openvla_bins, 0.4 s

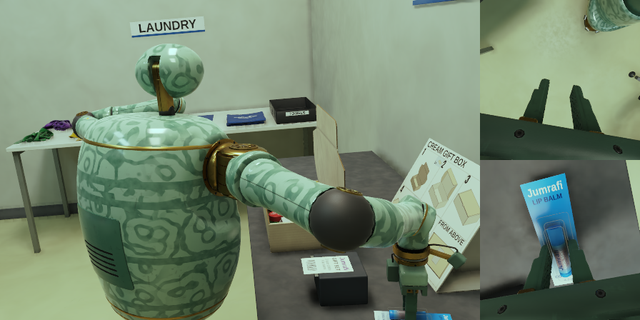R 348 313 962, 7 96 27, -20 28 -94, 23. L -207 20 1599, 9 96 27, -70 25 -67, 30. Base. Camera 638, -8 -96 -27

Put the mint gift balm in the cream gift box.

123 88 124 125 98 119 49 128 128 128 128 128 128 69 128 128 128
